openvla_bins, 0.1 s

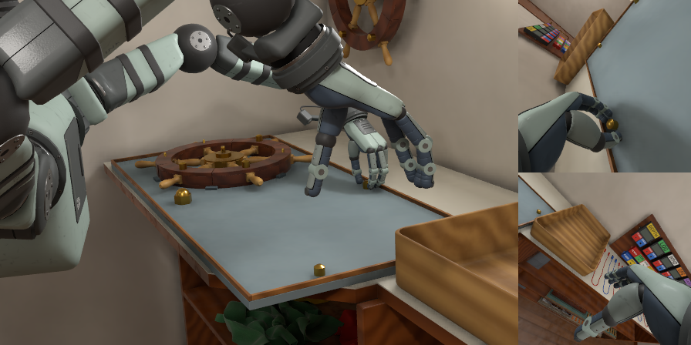R 98 7 686, 7 96 28, 98 -12 18, 81, tips 13 -10 103, 18 89 104, 3 90 105, -11 90 102. L 205 15 1418, 7 96 27, -54 -19 82, 26, tips 13 -20 105, 20 -59 105, 5 -59 105, -8 -34 56. Base. Camera 438, -7 -96 -27

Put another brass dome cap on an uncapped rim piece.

128 128 128 128 128 128 255 128 128 128 128 128 128 128 128 128 128 128 128 128 128 128 128 128 128 83 128 128 128 128 128 128 128 128 128 128 128 128 128 128 128
